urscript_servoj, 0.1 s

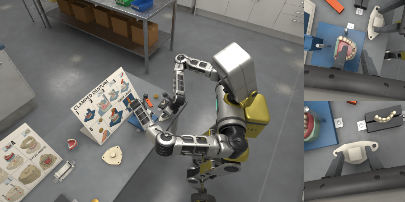R joints 84 30 -102 125 -123 93 121, 377 -105 40, 35 -16 -92, -41 -91 0, 50. L joints 95 14 -105 70 -56 67 -67, 483 -30 96, -19 -40 -90, -91 42 0, 32. Torso joints 422. Base. Camera 326 665 1087, 12 -63 -77, -98 -17 -1
servoj([1.4574, 0.5323, -1.7738, 2.1826, -2.1434, 1.6204, 2.1144]) # right
rq_move(139) # right
servoj([1.6614, 0.2366, -1.8348, 1.2262, -0.9779, 1.1688, -1.1688]) # left
rq_move(180) # left
set_torso([0.422])
set_base([0.000, 0.000, 0.0000])

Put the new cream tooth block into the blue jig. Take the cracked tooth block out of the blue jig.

servoj([1.5275, 0.6645, -1.7579, 2.2326, -2.0626, 1.4940, 1.7943]) # right
servoj([1.6635, 0.2357, -1.8341, 1.2261, -0.9771, 1.1704, -1.1668]) # left
set_torso([0.421])
set_base([0.000, 0.000, -0.0004])
